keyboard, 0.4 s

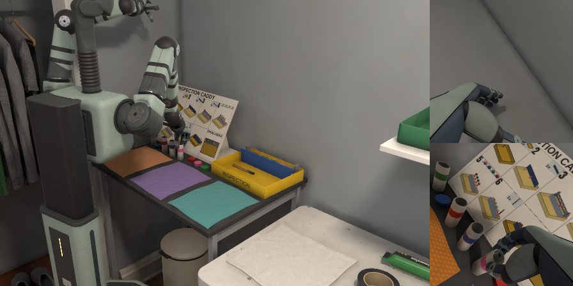R -154 686 1656, -14 99 8, 52 0 86, 18, tips 13 25 104, 20 54 105, 6 56 105, -8 34 49. L -284 127 1845, 26 58 77, 19 75 -63, 80, tips 12 7 104, 18 -85 106, 3 -86 105, -11 -86 102. Base. Camera 757, 0 38 93, 100 0 0

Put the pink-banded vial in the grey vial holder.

R> r5 w1 x15 ring 0 1 -1 L> x1
